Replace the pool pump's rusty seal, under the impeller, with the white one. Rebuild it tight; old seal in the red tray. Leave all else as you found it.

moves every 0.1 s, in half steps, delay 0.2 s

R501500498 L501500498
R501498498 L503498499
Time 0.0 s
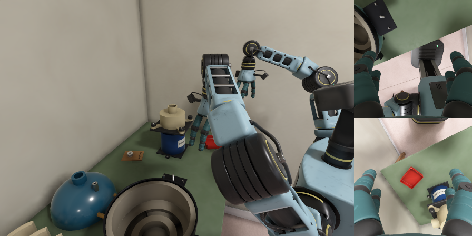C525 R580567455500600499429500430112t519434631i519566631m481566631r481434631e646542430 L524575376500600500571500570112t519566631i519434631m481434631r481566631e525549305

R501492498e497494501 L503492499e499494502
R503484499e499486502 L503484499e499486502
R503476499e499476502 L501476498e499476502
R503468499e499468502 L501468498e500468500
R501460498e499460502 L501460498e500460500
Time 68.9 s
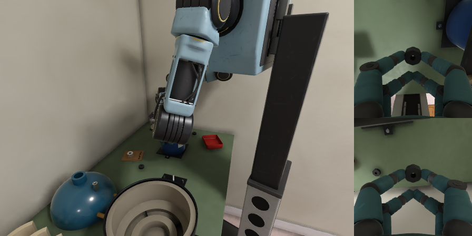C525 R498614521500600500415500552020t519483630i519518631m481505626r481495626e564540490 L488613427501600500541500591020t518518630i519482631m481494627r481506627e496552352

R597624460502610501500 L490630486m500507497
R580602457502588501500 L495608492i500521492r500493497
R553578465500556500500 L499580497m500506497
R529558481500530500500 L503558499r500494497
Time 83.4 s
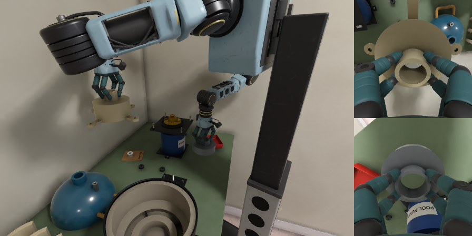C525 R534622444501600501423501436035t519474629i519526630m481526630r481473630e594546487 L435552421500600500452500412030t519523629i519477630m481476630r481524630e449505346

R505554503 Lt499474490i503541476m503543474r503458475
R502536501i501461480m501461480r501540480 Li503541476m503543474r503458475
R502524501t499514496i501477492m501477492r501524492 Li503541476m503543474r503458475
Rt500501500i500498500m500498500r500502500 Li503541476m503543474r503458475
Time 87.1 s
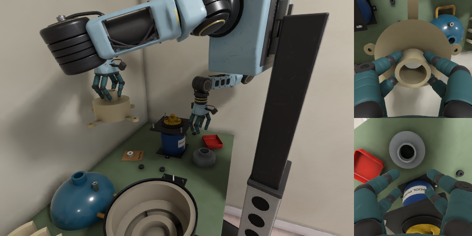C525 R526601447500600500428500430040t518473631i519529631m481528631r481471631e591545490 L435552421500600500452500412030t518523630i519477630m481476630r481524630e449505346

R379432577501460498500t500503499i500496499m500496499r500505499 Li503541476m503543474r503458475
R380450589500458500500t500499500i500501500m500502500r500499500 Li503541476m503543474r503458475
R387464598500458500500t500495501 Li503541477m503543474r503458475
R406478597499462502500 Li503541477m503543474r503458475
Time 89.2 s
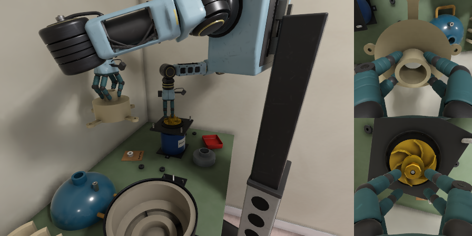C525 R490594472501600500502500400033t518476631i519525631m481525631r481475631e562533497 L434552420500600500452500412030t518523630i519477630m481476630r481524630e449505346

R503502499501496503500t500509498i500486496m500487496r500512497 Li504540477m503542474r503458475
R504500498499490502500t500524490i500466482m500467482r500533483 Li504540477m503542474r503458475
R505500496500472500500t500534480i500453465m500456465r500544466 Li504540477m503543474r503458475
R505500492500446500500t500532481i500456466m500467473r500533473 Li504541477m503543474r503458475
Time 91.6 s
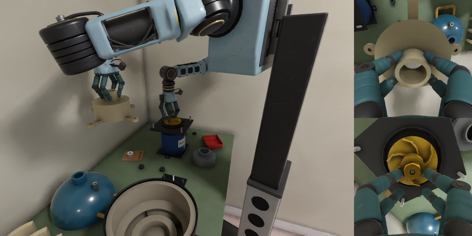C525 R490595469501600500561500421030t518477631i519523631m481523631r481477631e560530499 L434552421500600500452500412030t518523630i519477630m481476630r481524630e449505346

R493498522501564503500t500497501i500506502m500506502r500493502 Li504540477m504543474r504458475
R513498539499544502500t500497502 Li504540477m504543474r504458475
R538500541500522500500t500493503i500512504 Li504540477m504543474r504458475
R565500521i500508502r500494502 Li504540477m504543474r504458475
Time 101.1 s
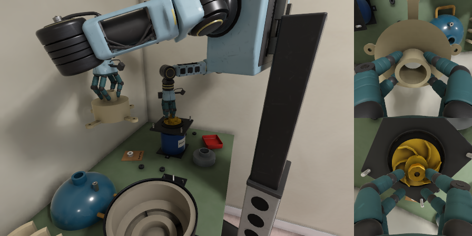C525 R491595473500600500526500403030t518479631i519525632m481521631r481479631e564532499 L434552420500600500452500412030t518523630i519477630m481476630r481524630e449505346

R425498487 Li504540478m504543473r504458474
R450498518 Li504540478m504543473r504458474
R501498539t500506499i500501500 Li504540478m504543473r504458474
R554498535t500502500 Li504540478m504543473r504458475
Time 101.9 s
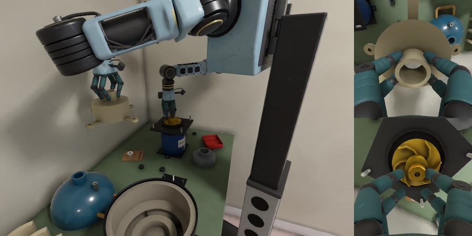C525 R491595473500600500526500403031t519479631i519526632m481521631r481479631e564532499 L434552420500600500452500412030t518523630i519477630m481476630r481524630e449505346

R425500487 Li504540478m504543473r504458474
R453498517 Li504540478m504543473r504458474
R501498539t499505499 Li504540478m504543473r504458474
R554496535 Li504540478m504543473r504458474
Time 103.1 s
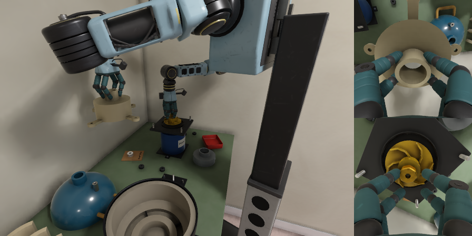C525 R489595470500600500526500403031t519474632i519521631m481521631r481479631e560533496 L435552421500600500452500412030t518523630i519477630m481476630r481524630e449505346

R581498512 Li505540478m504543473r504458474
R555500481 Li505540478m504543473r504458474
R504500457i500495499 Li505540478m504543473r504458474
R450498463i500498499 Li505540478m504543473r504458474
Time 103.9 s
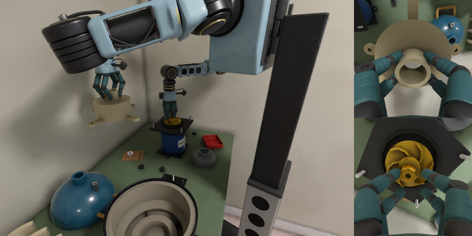C525 R489594470500600500526500403031t519474632i519521631m481521631r481479631e560533496 L435552421500600500452500412030t518523630i519477630m481476630r481524630e449505346

R581498512 Li505540478m504543473r504458474
R555498481 Li505540478m504543473r504458474
R504500457t501500500 Li505540478m504543473r504458474
R449498465 Li505540478m504543473r504458474
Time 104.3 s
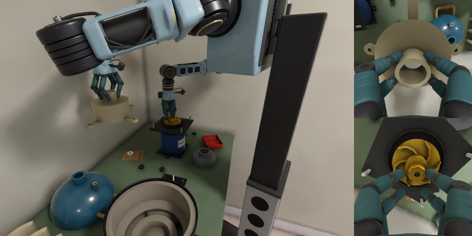C525 R491594473500600500526500403030t518479631i519525632m481521631r481479631e564532499 L434552420500600500452500412030t518523630i519477630m481476630r481524630e449505346

R425500487 Li505540478m504543473r504458474
R450498518 Li505540478m504543473r504458474
R503498540t499505499 Li505540478m504543473r504458474
R555496533t499501499 Li505540478m504543473r504458474
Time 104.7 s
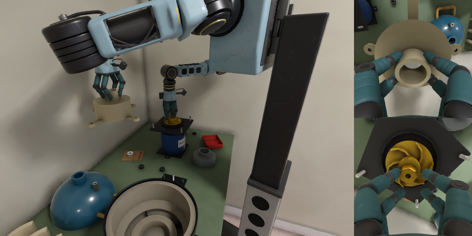C525 R489594470500600500526500403031t520475632i519521631m481521631r481479631e560533496 L435552421500600500452500412030t518523630i519477630m481476630r481524630e449505346

R582498510 Li505540478m504543473r504458474
R555500481 Li505540478m504543473r504458474
R506500458 Li505540478m504543473r504458474
R451500466 Li505540478m504543473r504458474
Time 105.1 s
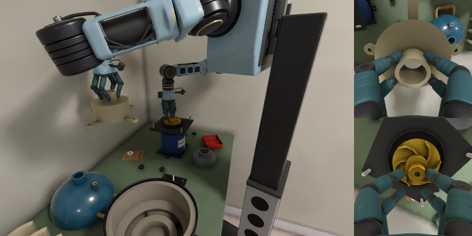C525 R491594473500600500526500403031t518479631i519525632m481521631r481479631e564532499 L434552420500600500452500412030t518523630i519477630m481476630r481524630e449505346

R425498487 Li505540478m504543473r504458474
R450498518t500503500 Li505540478m504543473r504458474
R501498539t500505500 Li505540478m504543473r504458474
R555496533 Li505540478m504543473r504458474
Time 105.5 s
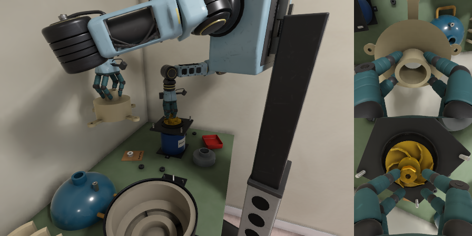C525 R489594470500600500526500403031t519474631i519521631m481521631r481479631e560533496 L435552421500600500452500412030t518523630i519477630m481476630r481524630e449505346

R582498510t500501500 Li505540478m504543473r504458474
R555498481t500499500 Li505540478m504543473r504458474
R506500458t500499500 Li505540478m504543473r504458474
R451500466 Li505540478m504543473r504458474
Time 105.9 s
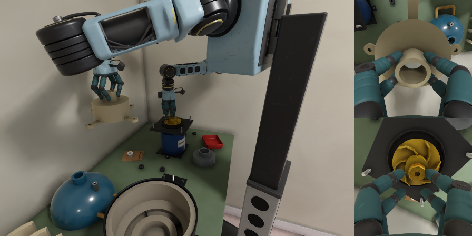C525 R491594473500600500526500403030t519479631i519525632m481521631r481479631e564532499 L434552420500600500452500412030t518523630i519477630m481476630r481524630e449505346

R425500487 Li505540478m504543473r504458474
R450498518 Li505540478m504543473r504458474
R501498539t499505499 Li505540478m504543473r504458474
R543496530 Li505540478m504543473r504458474
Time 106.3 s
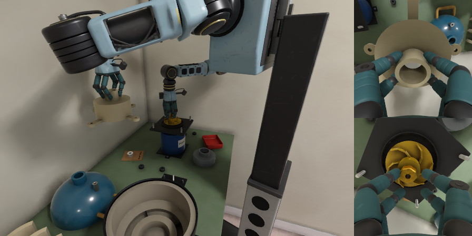C525 R489594470500600500526500403031t519474632i519521631m481521631r481479631e560533496 L435552421500600500452500412030t518523630i519477630m481476630r481524630e449505346

R561496509t500501500 Li505540478m504543472r504458474
R551498495 Li505540478m504543472r504458474
R532500492 Li505540478m504543472r504458474
Li505540478m504543473r504458474
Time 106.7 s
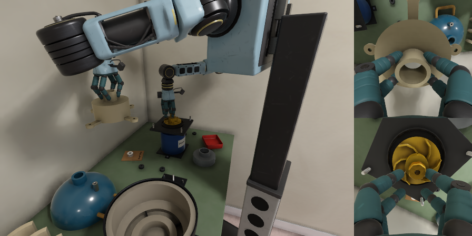C525 R490594473500600500526500403030t518479631i519525632m481521631r481479631e563532498 L434552420500600500452500412030t518523630i519477630m481476630r481524630e449505346

Li505540478m504543473r504458474
Li505540478m504543473r505458474
Li505540478m504543472r505458474
Li505540478m504543472r505458474
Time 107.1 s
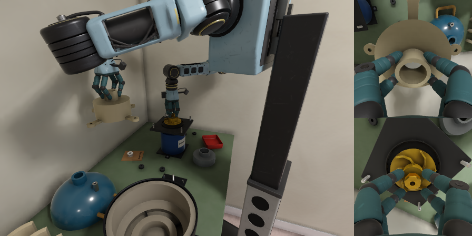C525 R494594472500600500526500404027t519479631i519521631m481521631r481479631e565533499 L434552421500600500452500412030t518523630i519477630m481476630r481524630e449505346

R503498499 Li505540478m504543473r505458474
R494498484 Li505540478m504543473r505458474
R483498468 Li505540478m504543472r505458474
R458500473 Li505540478m504543472r505458474
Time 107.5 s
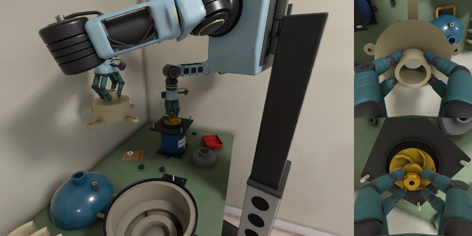C525 R494594472500600500526500404027t519479631i519521631m481521631r481479631e565533499 L435552420500600500452500412030t518523630i519477630m481476630r481524630e449505346

R441498492 Li505540478m504543472r505458474
R461498520 Li505540478m504543472r505458474
R506498542t500506498 Li505540478m504543472r505458474
R554498535t500501499 Li505540478m504543472r505458474
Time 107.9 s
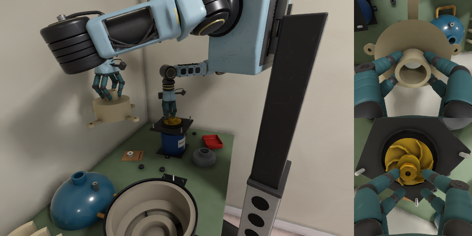C525 R489594469500600500526500404031t519475632i519521631m481521631r481479631e560533496 L435552421500600500452500412030t518523630i519477630m481476630r481524630e449505346

R581500512 Li505540478m504543472r505458474
R554500480 Li505540478m504543472r505458474
R504500457t500499501 Li505540478m504543472r505458474
R462500466 Li505540478m504543472r505458474
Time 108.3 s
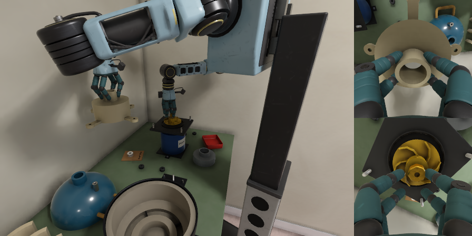C525 R491594473500600500526500403030t519479630i519525631m481521631r481479631e564532499 L434552420500600500452500412030t518523630i519477630m481476630r481524630e449505346

R446500491 Li505540478m504543472r505458474
R457498503 Li505540478m505543472r505458474
R477498506t499506499 Li505540478m505543472r505458474
Rt500503499 Li505540478m505543472r505458474
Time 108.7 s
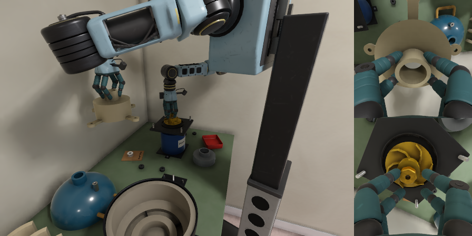C525 R490594470500600500526500403031t519474632i519521631m481521631r481479631e561533497 L435552421500600500452500412030t518523630i519477630m481476630r481524630e449505346

Rt500501499 Li505540478m505543472r505458474
Li505540478m505543472r505458474
Rt500499500 Li505540478m505543472r505458474
Li505540478m505543472r505458474
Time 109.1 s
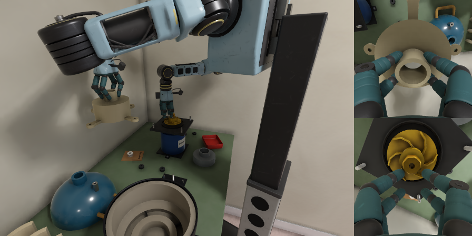C525 R487594470500600500526500404026t519479631i519521631m481521631r481479631e559533496 L434552420500600500452500412030t518523630i519477630m481476630r481524630e449505346

Li505540478m505543472r505458474
R501500498 Li505540478m505543472r505458474
Li505540478m505543472r505458474
Li505540478m505543472r505458474
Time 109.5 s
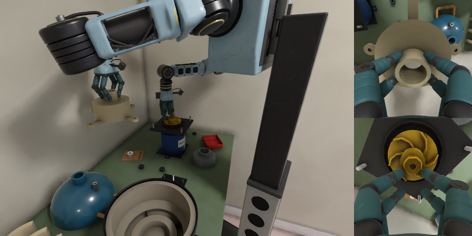C525 R487594470500600500526500404027t519479631i519521631m481521631r481479631e559533496 L434552421500600500452500412030t518523630i519477630m481476630r481524630e449505346

R503498499 Li505540478m505543472r505458474
Li505540478m505543472r505458474
Li505540478m505543472r505458474
Li505540478m505543472r505458474
R507500504500508500500t500497500i500503500m500503500r500497500 Li505540478m505543472r505458474
R515500510500526500500 Li505540478m505543472r505458474
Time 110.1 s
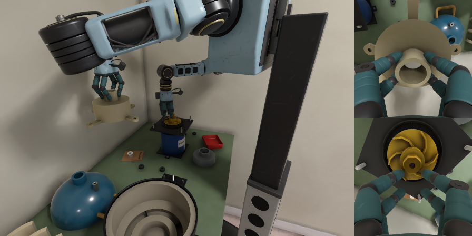C525 R486594470500600500526500404027t519479631i519521631m481521631r481479631e559533496 L434552420500600500452500412030t518523630i519477630m481476630r481524630e449505346

R522500514500544500500 Li505540478m505543472r505458474
R525500514500556500500 Li505540478m505543472r505458474
R521500511500552500500 Li505540478m505543472r505458474
R512498508501536503500 Li505540478m505543472r505458474
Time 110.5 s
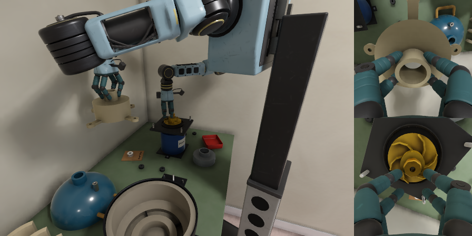C525 R488594472500600500512500401032t519476631i519524631m481524631r481476631e560533496 L434552420500600500452500412030t518523630i519477630m481476630r481524630e449505346

Rt500505500i500495500m500495500r500505500 Li505540478m505543472r505458474
Li505540478m505543472r505458474
R503500499500502500500r500505500 Li505540478m505543472r505458474
Rt500505500i500495500m500495500r500505500 Li505540478m505543472r505458474
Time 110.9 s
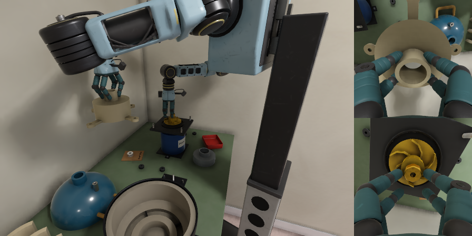C525 R490594473500600500492500400029t519478631i519523631m481523631r481477631e563535496 L434552420500600500452500412030t518523630i519477630m481476630r481524630e449505346

Rt500504499i500493498m500493498r500507498 Li505540478m505543472r505458474
Rt500518492i500473487m500473487r500527487 Li505540478m505543472r505458474
Rt500529484i500458473m500460473r500540473 Li505540478m505543472r505458474
Ri500459472 Li505540478m505543472r505458474
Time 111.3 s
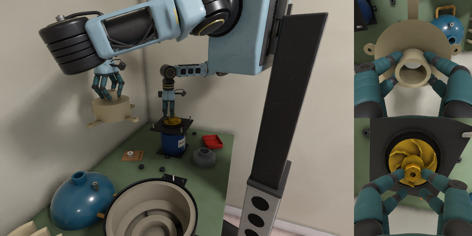C525 R490594473500600500492500400022t519481631i519519631m481516630r481484630e563535496 L434552421500600500452500412030t518523630i519477630m481476630r481524630e449505346

R503498499500498500500t500526487i500460476m500475484r500525483 Li505540478m505543472r505458474
R504498498500494500500t500524489i500462478m500478486r500523486 Li505540478m505543472r505458474
R503498495500478500500t500523489i500464479m500479487r500521486 Li505540478m505543472r505458474
R504496491500450500500t500522490i500465481m500480488r500520488 Li505540478m505543472r505458474
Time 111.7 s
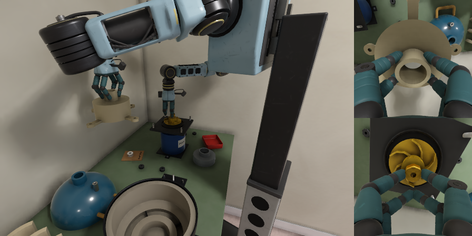C525 R490595473500600500492500400019t519483630i519518630m481505626r481495626e563535496 L434552421500600500452500412030t518523630i519477630m481476630r481524630e449505346

R503494488500428500500t500521491i500467482m500482489r500519489 Li505540478m505543472r505458474
R505488484500420500500t500520492i500468483m500483490r500517490 Li505540478m505543472r505458474
R506476487500430500500t500519492i500469484m500484491 Li505540478m505543472r505458474
R506458487500452500500i500470485m500485491r500516491 Li505540478m505543472r505458474
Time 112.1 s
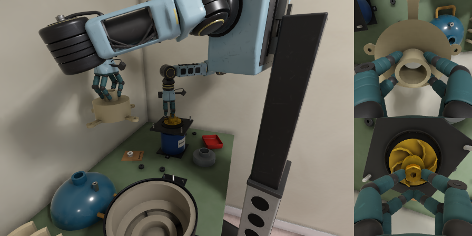C525 R490594472500600500519500402019t519483630i519518631m481505626r481495626e562534497 L434552421500600500452500412030t518523630i519477630m481476630r481524630e449505346

R499450476500456500500t500518493i500471486m500486492r500515492 Li505540478m505543472r505458474
R488454445500436500500i500472486r500514492 Li505540478m505543472r505458473
R481482416501410498500t500517493i500472487m500487493 Li505540478m505543472r505458473
R475526395501392498500i500473487r500513492 Li505540478m505543472r505458474
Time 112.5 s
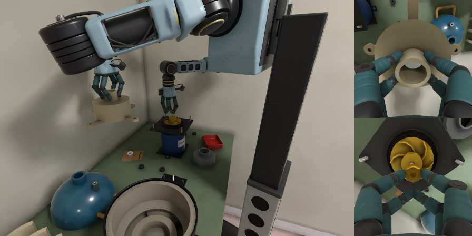C525 R490588469500600500548500412020t519483630i519518631m481505626r481495627e561531499 L434552421500600500452500412030t518523630i519477630m481476630r481524630e449505346

R479564400500398500500r500513493 Li505540478m505543472r505458474
R485582424500422500500t500517494 Li505540478m505543472r505458474
R494582453499450502500 Li505540478m505543472r505458474
R500568478499474502500 Li505540478m505543472r505458474
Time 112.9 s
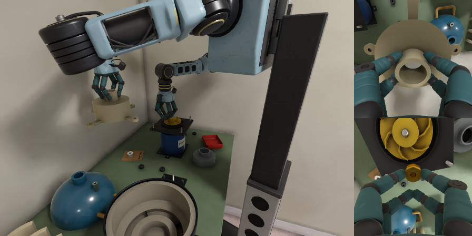C525 R486592454500600501586500450020t519483630i519518631m481505626r481495627e552530494 L434552420500600500452500412030t518523630i519477630m481476630r481524630e449505346

R504552493t500516494i500474488m500488494r500512494 Li505540478m505543472r505458474
R504536498i500475489m500489495r500511494 Li505540478m505543472r505458474
R504524500t500509497i500486495m500494497r500506497 Li505540478m505543472r505458474
R503514499t500501500i500499500m500499500r500501500 Li505540478m505543472r505458474
